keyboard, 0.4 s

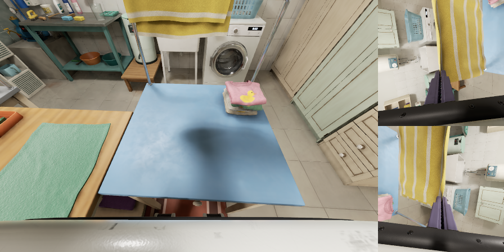R 91 -71 442, -5 51 86, 7 -86 51, 3. L -136 -72 451, 13 51 85, 3 86 -51, 3. Base. Head 0 52. Camera 1229, 0 79 61, 100 0 0

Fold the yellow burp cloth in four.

R> d8 f36 s13 k3 x3 L> d8 f36 s13 k2 x3
